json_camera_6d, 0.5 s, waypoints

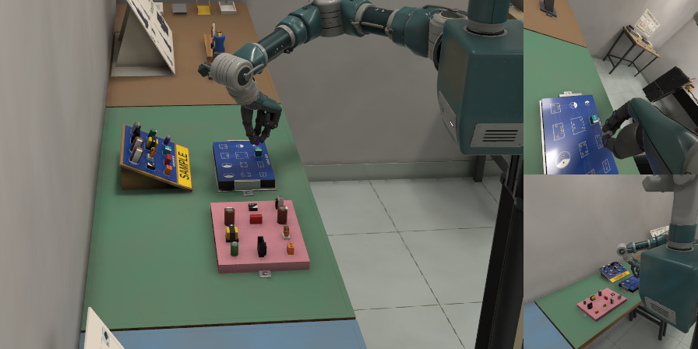R -12 -88 2054, -3 89 46, 66 -33 68, 4, tips 15 36 124, 23 53 126, 7 57 126, -10 43 56, -22 42 51. Base. Camera 954, 3 -89 -46
{"arm": {"position": [-0.012, -0.088, 2.054], "rotation": [-0.752, -0.323, 0.575, 0.659, -0.328, 0.677], "gripper": 0.004, "thumb": [0.015, 0.036, 0.124], "index": [0.023, 0.053, 0.126], "middle": [0.007, 0.057, 0.126], "ring": [-0.010, 0.043, 0.056], "little": [-0.022, 0.042, 0.051]}, "base": [0.000, 0.000, 0.000]}

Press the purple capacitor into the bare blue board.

{"arm": {"position": [-0.016, -0.120, 2.133], "rotation": [-0.229, -0.456, 0.860, 0.973, -0.083, 0.215], "gripper": 0.000, "thumb": [0.016, 0.047, 0.121], "index": [0.022, 0.047, 0.123], "middle": [0.006, 0.051, 0.123], "ring": [-0.010, 0.044, 0.055], "little": [-0.022, 0.042, 0.051]}, "base": [0.000, 0.000, 0.000]}
